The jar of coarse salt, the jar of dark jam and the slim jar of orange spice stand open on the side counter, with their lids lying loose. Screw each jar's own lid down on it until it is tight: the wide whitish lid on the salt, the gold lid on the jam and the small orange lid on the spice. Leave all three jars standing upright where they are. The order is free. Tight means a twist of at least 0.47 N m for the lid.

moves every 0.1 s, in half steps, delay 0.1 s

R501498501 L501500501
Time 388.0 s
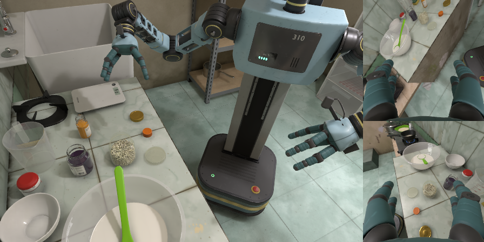C544 R460612421507558419400504495112t519434631i519566631m481566631r481434631e498632504 L578617352427568506546542578112t519566631i519434631m481434631r481566631e676621377

R503498500
R508500491500496500500
R517500478499490499500e491504483
R528498460497482500500e483506468
R539496441497474500500e476506455
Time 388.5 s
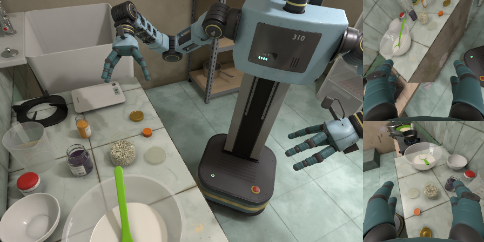C544 R462612418511557419401505490112t519434631i519566631m481566631r481434631e497632502 L578617352427568506546542578112t519566631i519434631m481434631r481566631e676621377

R554496425497466503500e467502444
R569492414499458504500e462498431
R582488407500452508500e456494420
R593484403502446513500e453484412
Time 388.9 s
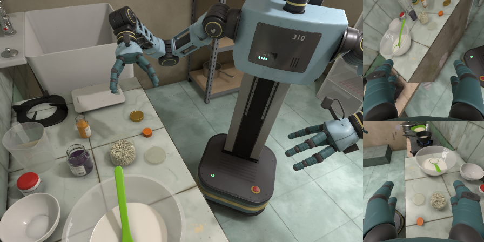C544 R473611404527558423405503469112t519434631i519566631m481566631r481434631e490632492 L578617352427568506546542578112t519566631i519434631m481434631r481566631e676621377

R601484405504442517500e450474406
R606484412507440522500e450462406
R605486425511440529500e450450406
R599492438515442535500e453438412
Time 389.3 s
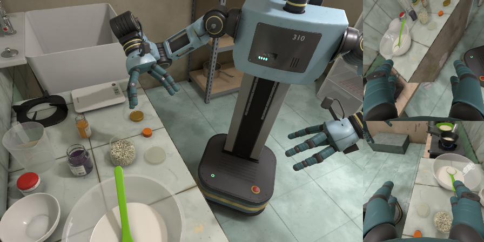C544 R490609389543565438421495439112t519434631i519566631m481566631r481434631e482626476 L578617352427568506546542578112t519566631i519434631m481434631r481566631e676621377

R584498452518446540500e456428420
R566506465521452543500e461420430
R544512478524458545500e464414444
R522516490526466545500e469410456
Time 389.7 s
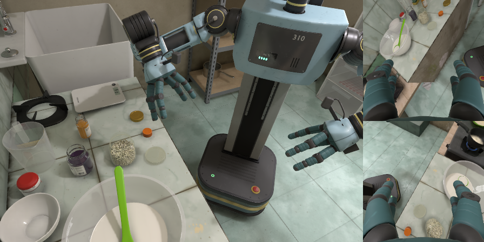C544 R502610382541582459444487418112t519434631i519566631m481566631r481434631e475614464 L578617352427568506546542578112t519566631i519434631m481434631r481566631e676621377

R497520503528474544500e473410473
R478520512529480542500e478416486
R460518520529488540500e481418497
R450516525526492537500e486424504
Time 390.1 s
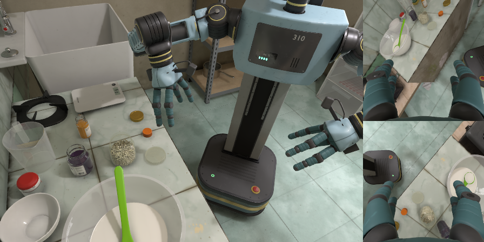C544 R499614384523595479459490409112t519434631i519566631m481566631r481434631e471599460 L578617352427568506546542578112t519566631i519434631m481434631r481566631e676621377

R443514530524498533500e490438508 L501498501
R442510531524502527500e493446507
R444508533521504522500e495456512
R451506531518504519500e495464514
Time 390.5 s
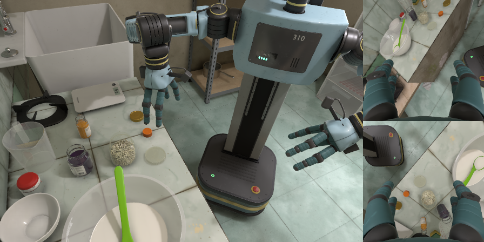C544 R489616389507599493460496408112t519434631i519566631m481566631r481434631e469589462 L578617352427568506546542578112t519566631i519434631m481434631r481566631e676621377

R459504528515504513500e496474510
R470502521510504509500e496482507
R482500514506502505500e497488503
Re499494501
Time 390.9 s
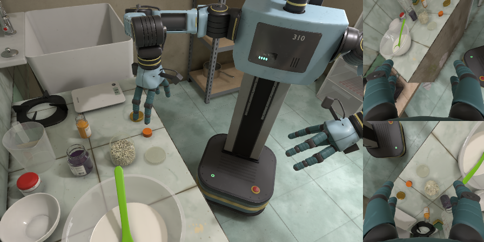C544 R483617392501600499459500409112t519434631i519566631m481566631r481434631e469586464 L578617352427568506546542578112t519566631i519434631m481434631r481566631e676621377

hold
hold
hold
hold
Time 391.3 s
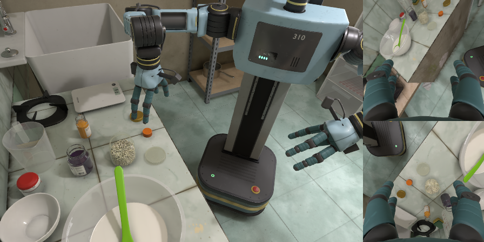C544 R483617393500600500459500409112t519434631i519566631m481566631r481434631e469585465 L578617351427568506546542578112t519566631i519434631m481434631r481566631e676620378

hold
R503498503
hold
R502498504
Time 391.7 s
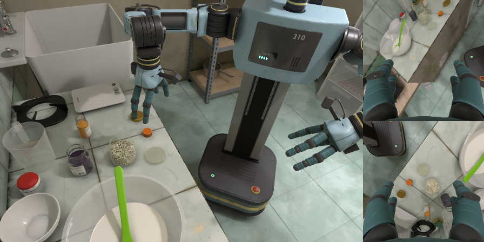C544 R483617393500600500459500409112t519434631i519566631m481566631r481434631e469585465 L578617351427568506546542578112t519566631i519434631m481434631r481566631e676620378

R502498504
hold
hold
hold
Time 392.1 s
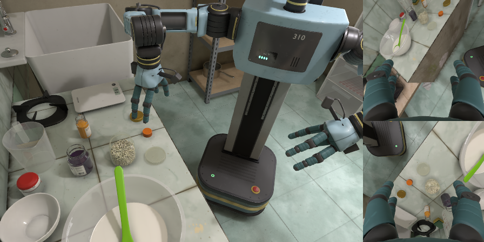C544 R483617393500600500459500409112t519434631i519566631m481566631r481434631e469585465 L578617352427568506546542578112t519566631i519434631m481434631r481566631e676620378

L499498504501500501500
L495494509507498504500
L487490518517494508500
L476482527529490510500e493502493
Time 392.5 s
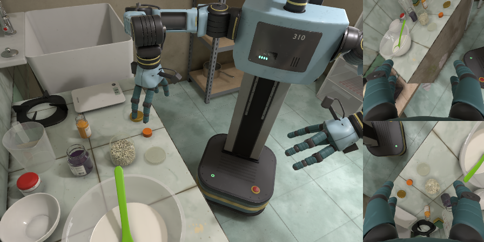C544 R483617393500600500459500409112t519434631i519566631m481566631r481434631e469585465 L577617353426567508544540580112t519566631i519434631m481434631r481566631e675621378

L467476537542486513500e491498492
L459468546555484514500e491496489
L453458555569482516500e487498491
L451450563583480515500e482498490
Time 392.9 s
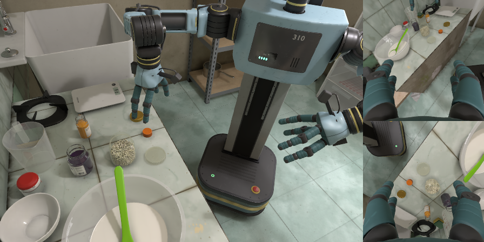C544 R483617393500600500459500409112t519434631i519566631m481566631r481434631e469586465 L570612360420557519534518592112t519566631i519434631m481434631r481566631e674620376

L448440569597478512500e480498490
L447432576612480507500e478498488
L447424579626482503500e477496487
L452416578639486496500e475496489
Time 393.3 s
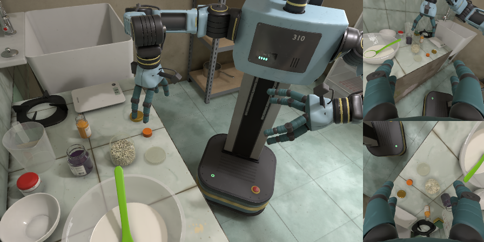C544 R483617393500600500459500409112t519434631i519566631m481566631r481434631e469586465 L561601372414536537523462590112t519566631i519434631m481434631r481566631e670620374

L454408575652490486500e474496487
L457404569663496477500e471494487
L459404560672502467500e470494486
L461404549679510457500e470492486
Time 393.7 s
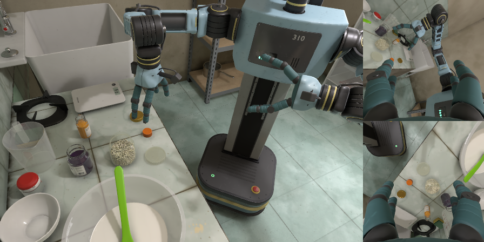C544 R483617393500600500459500409112t519434631i519566631m481566631r481434631e469586465 L553585384415505552510404526112t519566631i519434631m481434631r481566631e666618372

L462410536684520448500e467492486
L462418525688528443500e467490486
L458430514692534436500e465490488
L453444501692540431500e465488488
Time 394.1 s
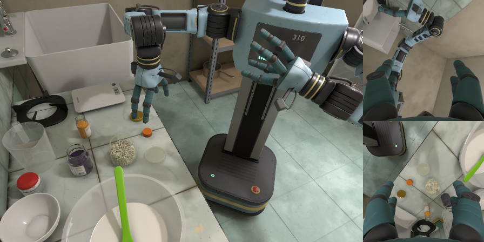C544 R483617393500600500459500409112t519434631i519566631m481566631r481434631e469586465 L546570389418474551477433429112t519566631i519434631m481434631r481566631e661616369

L449460494692546428500e465488488
L444478487690548426500e468486487
L441498485689548428500e470486489
L440516483683546428500e468484490
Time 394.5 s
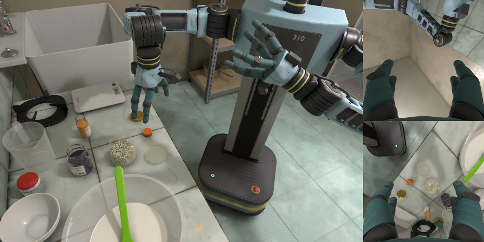C544 R483617393500600500459500409112t519434631i519566631m481566631r481434631e469586465 L537565387415461536449542425112t519566631i519434631m481434631r481566631e655614367

L438536485679542430500
L440550489672538432500
L444562493664532435500
L450572498655526438500e474484493
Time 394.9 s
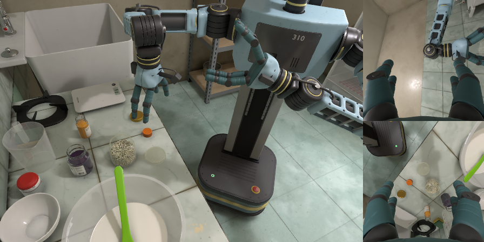C544 R483617393500600500459500409112t519434631i519566631m481566631r481434631e469586465 L526572384407469520471595512112t519566631i519434631m481434631r481566631e650611365

L456578504644518441500e477484493
L465582506633512445500e480480493
L471580509621506450500e481482494
L479576511607502453500e483484495
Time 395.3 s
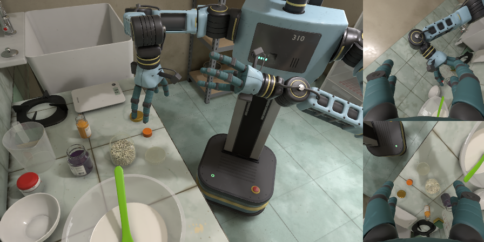C544 R483617393500600500459500409112t519434631i519566631m481566631r481434631e469586465 L519586384401489511502561579112t519566631i519434631m481434631r481566631e647609365

L486570512591498458500e484486497
L492560512577496465500e487486496
L495550512562496470500
L496538510548496476500
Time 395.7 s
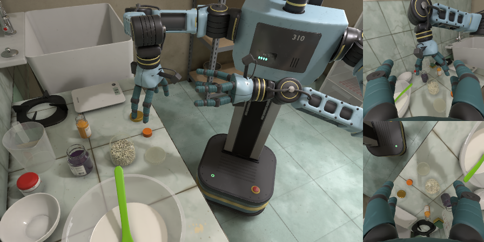C544 R483617393500600500459500409112t519434631i519566631m481566631r481434631e469586465 L516597386401506508509515598112t519566631i519434631m481434631r481566631e645607364

L500528508532496483500
L502516504518498489500e497492497
L503506503e500492497
Le500492497
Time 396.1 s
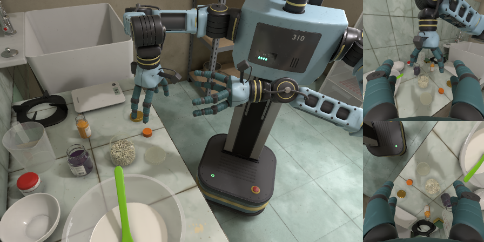C544 R483617393500600500459500409112t519434631i519566631m481566631r481434631e469586465 L516601387401512508509500600112t519566631i519434631m481434631r481566631e644606364

hold
hold
hold
hold
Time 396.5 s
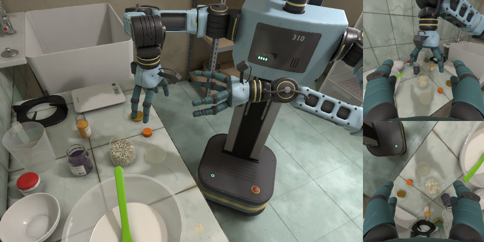C544 R483617393500600500459500409112t519434631i519566631m481566631r481434631e469586465 L516601387401513509509500600112t519566631i519434631m481434631r481566631e644606364

L506496503
hold
hold
hold
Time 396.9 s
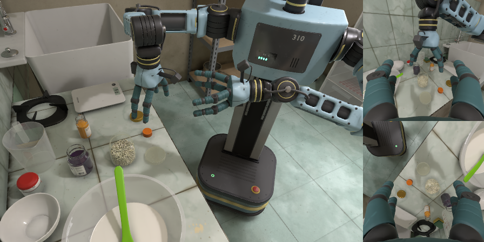C544 R483617393500600500459500409112t519434631i519566631m481566631r481434631e469586465 L516601387401513508509500600112t519566631i519434631m481434631r481566631e644606364

hold
R503502500 L501502501
R503512500e500508497 L501512501e500512500
R504526501e500524497 L503528503e500528500
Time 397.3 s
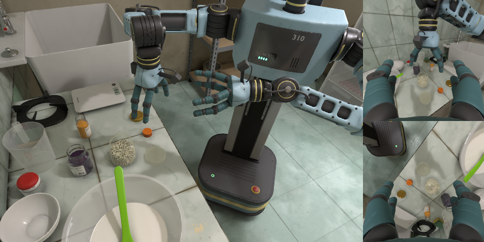C544 R483618393500600500459500409112t519434631i519566631m481566631r481434631e469586465 L516601387401513508509500600112t519566631i519434631m481434631r481566631e644606364

R503542503e500540500 L503546503e500544500
R501558501e500552500 L504560501e501558501
R501564501e500558500 L503564500e501562501
R501562501e500558497 L501560501e500560500
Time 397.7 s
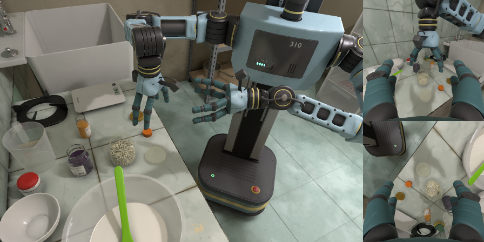C544 R483627393500600500459500409112t519434631i519566631m481566631r481434631e469594465 L517611387401513509509500600112t519566631i519434631m481434631r481566631e644615364

R503558500e500558497 L501558501e500558500
R503554500e500556497 L503554503e500556500
R504552501e501554496 L503552503e500554500
R503552503e500554497 L503552500e500552500
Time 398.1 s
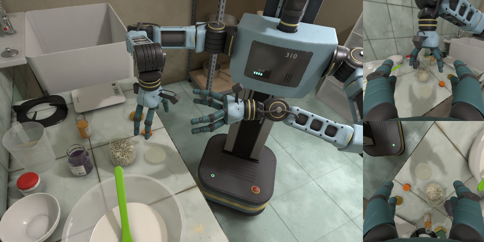C544 R483636393500600500459500409112t519434631i519566631m481566631r481434631e469603465 L517620387401513508509500600112t519566631i519434631m481434631r481566631e644625364

R503548503e500552497 L503550500e500550500
R501548501e500550497 L501550501e500550500
R501546501e501550496 L501548501e500548500
R501542501e501546496 L501542501e499544499
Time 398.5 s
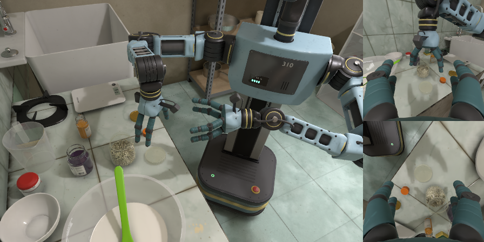C544 R483645393500600500459500409112t519434631i519566631m481566631r481434631e469611465 L516629387401513509509500600112t519566631i519434631m481434631r481566631e644633364

R501532501e501544493 L501532501e498534496
Le498520496
hold
L504500501
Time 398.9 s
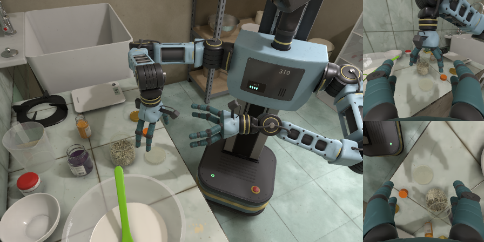C544 R483649393501600500459500409112t519434631i519566631m481566631r481434631e469617465 L516633387401513508509500600112t519566631i519434631m481434631r481566631e644638364

hold
hold
hold
R501518501t500505500i500495500m500495500r500505500 L501522501t500498501i500502501m500502501r500498501
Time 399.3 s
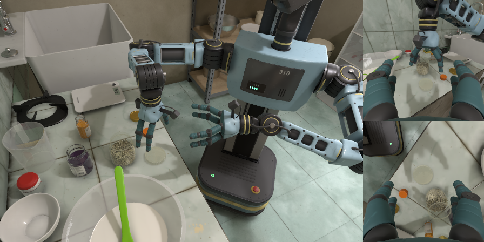C544 R483649393500600500459500409112t519434631i519566631m481566631r481434631e469617465 L517633387401513509509500600112t519566631i519434631m481434631r481566631e644638364

R503538500501500501500 L501548501t500493502i500510503m500510503r500490503
R503564500t500505500 L501580501501500501500t500497501i500505502m500505502r500495502
R504582501t500504500i500496500m500496500r500504500 L501602501t500493502i500513503m500512503r500487503
R503582503t500504500i500496500m500496500r500504500 L502616504t500503498i500496498m500496498r500504498e510572533
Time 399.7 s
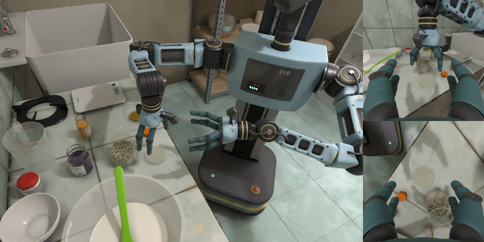C544 R483658393500600501459501409104t519440631i519560631m481560631r481440631e469619466 L516644387401512509509500600104t519561633i519441633m481441633r481559633e645646367

R503570503t500504500i500496500m500496500r500504500 L502618504t500498500i500503500m500503500r500497500e509568535
R501544501t500506501i500490502m500490502r500510502 L502606504t500504498i500493497m500493497r500507497e507560534
R501522501t500501500i500498500m500499500r500501500 L501588501i500495498r500505498e504548531
Rt500507501i500489502m500489502r500511502 L501558501e503530521
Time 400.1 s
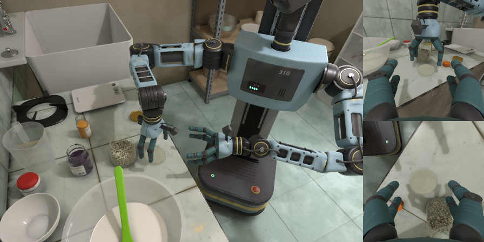C544 R483667393500600501459501409091t519446632i519553632m481553632r481447632e469622467 L516662387401512509509500600108t519563631i519439632m481438632r481561632e647656372

Rt500498499i500503499m500503499r500497499 Le502514510
L503510503
hold
Ri500503499r500497499
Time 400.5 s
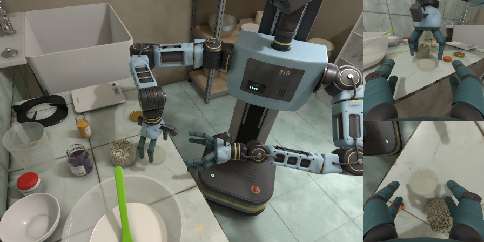C544 R483667393500600500459500409094t519445631i519555632m481555632r481445632e469622468 L516665387401512509509500600111t519564631i519436631m481436631r481564631e647658374

hold
hold
hold
hold
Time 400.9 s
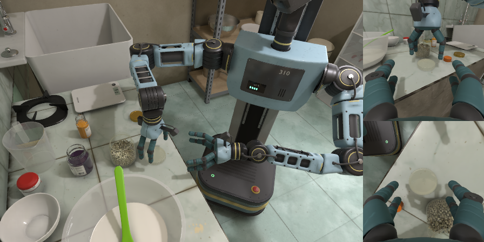C544 R483667393500600500459500409096t519444631i519556631m481556631r481444631e469622468 L516665387401512509509500600111t519564631i519436631m481436631r481564631e647658374

hold
R504520501t500505500i500496500m500496500r500504500
R506542503
R506562503t500505500i500496500r500504500
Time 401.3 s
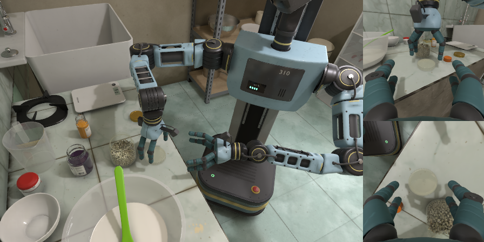C544 R483670393500600501459500409090t519448631i519554631m481554631r481446631e469622468 L516665387401512509509500600111t519564631i519436631m481436631r481564631e647658374

R506564503t500501500i500499500m500499500r500501500
R504546501t500506501i500491501m500492501r500509501
Rt500501500i500498500m500497500r500502500
Rt500506501i500492501m500493501r500508501
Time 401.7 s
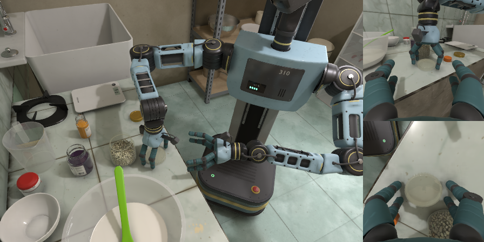C544 R484679393500600501459501409080t519452631i519548632m481549632r481452632e469624468 L516665387401512509509500600111t519564631i519436631m481436631r481564631e647658374

R501500501t500498499i500502499m500501499r500498499
hold
Rr500497499
Rt500512501i500489500m500490500r500511500
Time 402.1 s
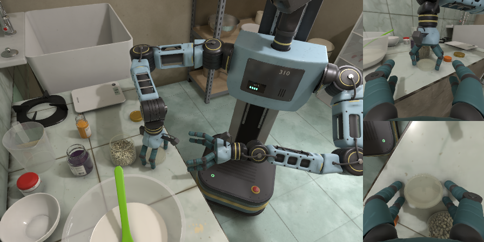C544 R484679393500600500459500409083t519450631i519550631m481549631r481450631e469624468 L516665387401512509509500600111t519564631i519436631m481436631r481564631e647658374

Rt500513501i500488500m500488500r500512500
Rt500512500i500488500m500489500r500512500
Rt500502500i500499500m500489500r500511500
Rt500504500i500492500m500493500r500507500
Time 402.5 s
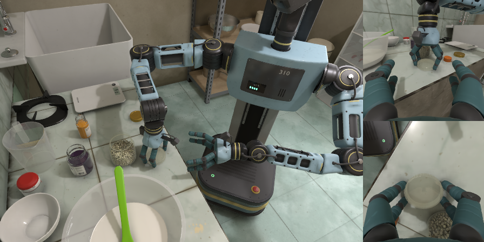C544 R484679393500600500459500409065t519460631i519542631m481541631r481460631e469624468 L516665387401512509509500600111t519564631i519436631m481436631r481564631e647658374

Rt500515498i500476497m500477497r500521497
Rt500525495i500461491m500464491r500535491
Rt500526494i500460489m500461489r500538489
hold
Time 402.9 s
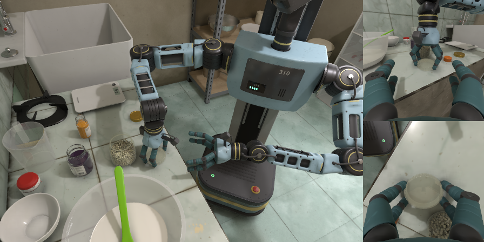C544 R484679393500600500459500409061t519462631i519540631m481539631r481462631e469624468 L516665387401512509509500600111t519564631i519436631m481436631r481564631e647658374

hold
R501470501500502500500
R503438500500506500500
R503398500500514500500
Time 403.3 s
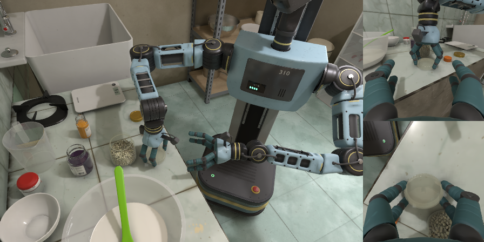C544 R484675393500600500458500409061t519463631i519540631m481539631r481463631e469623468 L516665387401512509509500600111t519564631i519436631m481436631r481564631e647658374

R499370501501524501500e498466485
R475362510501536501500
R446372521501542501500
R408408533500544500500
